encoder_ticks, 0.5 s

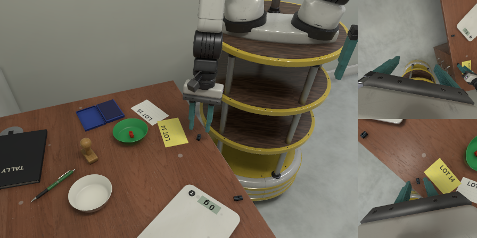R joints 3 40 -9 121 -15 8 7, 553 -227 55, 17 -1 -98, -5 -100 0, 40. L joints -8 24 -3 93 -9 64 8, 603 144 324, 0 0 -100, 0 -100 0, 110. Camera 1230 -159 686, -73 -15 -66, -20 98 0
2081,2505,1946,3425,1879,2136,2131,40,1960,2321,2008,3110,1949,2771,2144,110

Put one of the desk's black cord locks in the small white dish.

2080,2508,1944,3425,1879,2133,2131,40,1961,2321,2009,3110,1949,2772,2144,110
